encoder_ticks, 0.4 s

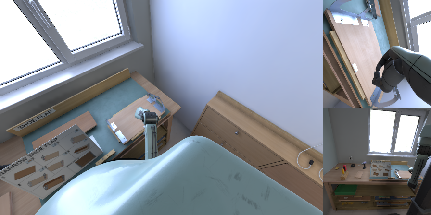R joints 48 -1 113 16 -72 -68, 447 -344 145, 3 -49 -87, 99 16 -5, 0, tips 22 44 129, 25 66 131, 8 54 76, -13 52 68. Torso joints 824. Base. Head -52 55. Camera 74 -56 933, 35 -45 -82, -79 -62 0
2596,2037,3330,2235,1234,1278,0,22,44,129,25,66,131,8,54,76,-13,52,68,824,0,0,2048,1458,2678

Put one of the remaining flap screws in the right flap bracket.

2719,2139,3143,2373,1279,1087,0,23,51,125,26,59,127,8,53,77,-13,51,68,824,0,0,2048,1458,2678
